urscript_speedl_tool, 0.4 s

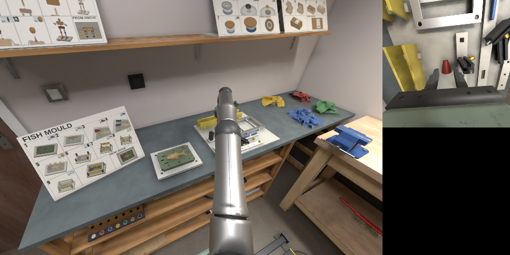R 190 579 790, 0 100 0, 40 0 -92, 36. Base. Camera 1511, 0 60 80, 100 0 0

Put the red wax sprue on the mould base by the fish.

speedl(in_tool([-0.001, -0.001, 0.078, 0.00, 0.00, 0.00]), a=5)
rq_move(172)
set_base([0.000, 0.000, 0.000])
